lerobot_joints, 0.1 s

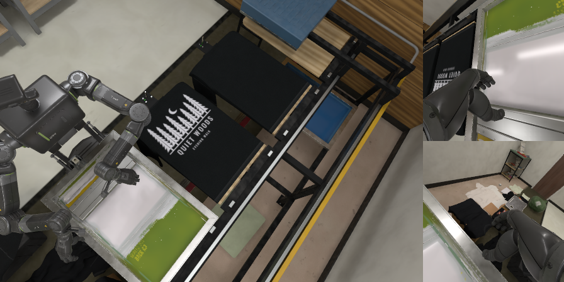R joints 45 43 -32 109 19 -113 95, 510 -346 131, 23 8 -97, 38 -93 1, 65, tips 15 7 124, 21 87 126, 4 87 126, -13 88 122, -27 88 109. L joints 89 15 -93 97 69 -99 112, 444 19 100, -26 -8 -96, -81 -53 26, 67, tips 15 -6 124, 21 -87 126, 4 -88 126, -13 -88 122, -27 -89 109. Torso joints 321. Base. Camera 857 3 1568, -14 31 -94, 78 62 9
{"right_j1.pos": 45.2, "right_j2.pos": 43.0, "right_j3.pos": -32.4, "right_j4.pos": 109.1, "right_j5.pos": 19.3, "right_j6.pos": -113.1, "right_j7.pos": 94.8, "right_grip.pos": 68, "right_thumb_x.pos": 14.6, "right_thumb_y.pos": 6.7, "right_thumb_z.pos": 124.4, "right_index_x.pos": 20.8, "right_index_y.pos": 86.7, "right_index_z.pos": 125.8, "right_middle_x.pos": 4.1, "right_middle_y.pos": 86.9, "right_middle_z.pos": 125.6, "right_ring_x.pos": -12.5, "right_ring_y.pos": 87.6, "right_ring_z.pos": 121.6, "right_little_x.pos": -27.4, "right_little_y.pos": 88.3, "right_little_z.pos": 109.5, "left_j1.pos": 89.2, "left_j2.pos": 15.1, "left_j3.pos": -92.7, "left_j4.pos": 96.8, "left_j5.pos": 69.1, "left_j6.pos": -99.4, "left_j7.pos": 112.3, "left_grip.pos": 70, "left_thumb_x.pos": 14.6, "left_thumb_y.pos": -5.6, "left_thumb_z.pos": 123.9, "left_index_x.pos": 20.6, "left_index_y.pos": -87.2, "left_index_z.pos": 125.6, "left_middle_x.pos": 3.6, "left_middle_y.pos": -87.9, "left_middle_z.pos": 125.6, "left_ring_x.pos": -12.6, "left_ring_y.pos": -88.2, "left_ring_z.pos": 121.6, "left_little_x.pos": -27.3, "left_little_y.pos": -89.4, "left_little_z.pos": 109.2, "t1.pos": 321.1, "forward.pos": 0.0, "left.pos": 0.0, "turn_left.pos": 0.0}

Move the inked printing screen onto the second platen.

{"right_j1.pos": 48.1, "right_j2.pos": 42.9, "right_j3.pos": -32.8, "right_j4.pos": 104.7, "right_j5.pos": 28.2, "right_j6.pos": -115.6, "right_j7.pos": 100.5, "right_grip.pos": 68, "right_thumb_x.pos": 14.7, "right_thumb_y.pos": 6.7, "right_thumb_z.pos": 124.4, "right_index_x.pos": 20.8, "right_index_y.pos": 86.9, "right_index_z.pos": 125.8, "right_middle_x.pos": 4.1, "right_middle_y.pos": 87.0, "right_middle_z.pos": 125.6, "right_ring_x.pos": -12.5, "right_ring_y.pos": 87.5, "right_ring_z.pos": 121.4, "right_little_x.pos": -27.7, "right_little_y.pos": 90.1, "right_little_z.pos": 109.4, "left_j1.pos": 95.6, "left_j2.pos": 16.9, "left_j3.pos": -99.6, "left_j4.pos": 99.1, "left_j5.pos": 72.4, "left_j6.pos": -102.1, "left_j7.pos": 127.5, "left_grip.pos": 70, "left_thumb_x.pos": 14.7, "left_thumb_y.pos": -5.7, "left_thumb_z.pos": 123.9, "left_index_x.pos": 20.6, "left_index_y.pos": -86.9, "left_index_z.pos": 125.5, "left_middle_x.pos": 3.6, "left_middle_y.pos": -87.9, "left_middle_z.pos": 125.7, "left_ring_x.pos": -12.6, "left_ring_y.pos": -87.9, "left_ring_z.pos": 121.6, "left_little_x.pos": -27.6, "left_little_y.pos": -90.1, "left_little_z.pos": 109.2, "t1.pos": 320.4, "forward.pos": 0.0, "left.pos": -0.2, "turn_left.pos": 0.0}
